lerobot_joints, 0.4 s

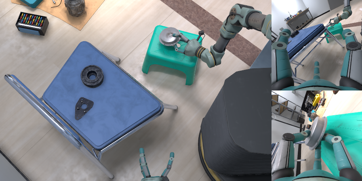R joints 16 50 -87 71 -10 -94 -1, 367 -559 277, 70 -67 -26, -19 18 -96, 14, tips 0 -26 145, 5 8 142, -5 8 141. L joints 43 24 -47 40 -73 99 129, 541 98 473, -1 -100 -7, -100 1 1, 142, tips 0 82 147, 71 -41 147, -71 -41 147. Torso joints 20. Camera 622 384 1878, -2 -38 -92, -100 4 0
{"right_j1.pos": 16.2, "right_j2.pos": 49.7, "right_j3.pos": -87.2, "right_j4.pos": 71.4, "right_j5.pos": -9.6, "right_j6.pos": -94.2, "right_j7.pos": -0.6, "right_grip.pos": 10, "right_thumb_x.pos": 0.0, "right_thumb_y.pos": -26.2, "right_thumb_z.pos": 145.3, "right_index_x.pos": 5.0, "right_index_y.pos": 7.9, "right_index_z.pos": 142.5, "right_middle_x.pos": -5.3, "right_middle_y.pos": 8.5, "right_middle_z.pos": 140.9, "left_j1.pos": 43.1, "left_j2.pos": 23.8, "left_j3.pos": -47.1, "left_j4.pos": 39.9, "left_j5.pos": -73.4, "left_j6.pos": 99.1, "left_j7.pos": 129.5, "left_grip.pos": 100, "left_thumb_x.pos": 0.0, "left_thumb_y.pos": 82.0, "left_thumb_z.pos": 146.6, "left_index_x.pos": 71.1, "left_index_y.pos": -41.1, "left_index_z.pos": 146.5, "left_middle_x.pos": -71.1, "left_middle_y.pos": -41.1, "left_middle_z.pos": 146.5, "t1.pos": 19.6}

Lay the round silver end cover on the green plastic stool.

{"right_j1.pos": 15.5, "right_j2.pos": 44.2, "right_j3.pos": -87.5, "right_j4.pos": 61.0, "right_j5.pos": -10.9, "right_j6.pos": -90.9, "right_j7.pos": 1.6, "right_grip.pos": 14, "right_thumb_x.pos": -1.0, "right_thumb_y.pos": 8.8, "right_thumb_z.pos": 124.3, "right_index_x.pos": -12.0, "right_index_y.pos": -21.1, "right_index_z.pos": 120.5, "right_middle_x.pos": 17.8, "right_middle_y.pos": -8.5, "right_middle_z.pos": 119.9, "left_j1.pos": 43.1, "left_j2.pos": 23.8, "left_j3.pos": -47.0, "left_j4.pos": 40.0, "left_j5.pos": -73.4, "left_j6.pos": 99.1, "left_j7.pos": 129.6, "left_grip.pos": 100, "left_thumb_x.pos": 0.0, "left_thumb_y.pos": 82.0, "left_thumb_z.pos": 146.6, "left_index_x.pos": 71.1, "left_index_y.pos": -41.1, "left_index_z.pos": 146.5, "left_middle_x.pos": -71.1, "left_middle_y.pos": -41.1, "left_middle_z.pos": 146.5, "t1.pos": 19.4}
